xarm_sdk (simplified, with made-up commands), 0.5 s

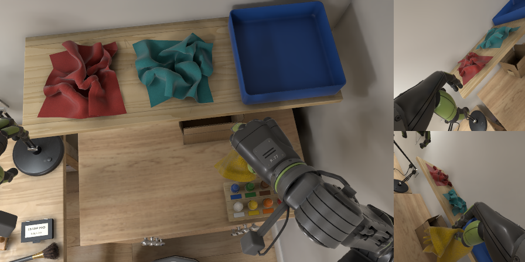R 429 -270 443, 35 -4 -94, 85 43 30, 2, tips 8 32 125, 24 46 124, 7 53 127, -10 43 56, -22 42 51. L 501 133 442, 21 -3 -98, -92 34 -21, 48, tips 15 -15 124, 24 -78 125, 6 -78 125, -9 -41 66, -21 -39 60. Base. Camera 277 -144 1044, 31 -8 -95, -22 -98 1
right.set_servo_cartesian([429.1, -269.6, 443.0, 162.1, 10.3, 113.2])
right.set_gripper_position(18)
right.move_thumb(8.0, 32.3, 124.7)
right.move_index(23.6, 45.8, 124.2)
right.move_middle(6.9, 52.8, 126.7)
right.move_ring(-10.1, 42.7, 55.7)
right.move_little(-22.0, 42.0, 50.9)
left.set_servo_cartesian([500.6, 133.1, 441.8, -167.7, 2.5, -109.8])
left.set_gripper_position(424)
left.move_thumb(14.7, -15.3, 124.1)
left.move_index(23.8, -78.2, 125.4)
left.move_middle(6.5, -78.2, 125.1)
left.move_ring(-9.5, -40.5, 65.8)
left.move_little(-21.2, -39.1, 59.5)
base.move(0.0, 0.0, 0.0)

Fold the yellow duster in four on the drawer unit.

right.set_servo_cartesian([431.3, -209.9, 388.7, 167.7, 10.1, 125.7])
right.set_gripper_position(0)
right.move_thumb(18.1, 66.9, 110.4)
right.move_index(18.2, 33.4, 117.4)
right.move_middle(4.3, 35.1, 116.5)
right.move_ring(-10.2, 42.5, 55.8)
right.move_little(-21.4, 41.3, 51.2)
left.set_servo_cartesian([500.9, 133.2, 441.6, -167.7, 2.6, -109.8])
left.set_gripper_position(425)
left.move_thumb(14.8, -15.2, 124.1)
left.move_index(23.8, -78.7, 125.4)
left.move_middle(6.5, -78.1, 125.7)
left.move_ring(-9.5, -40.7, 65.8)
left.move_little(-20.9, -39.1, 59.0)
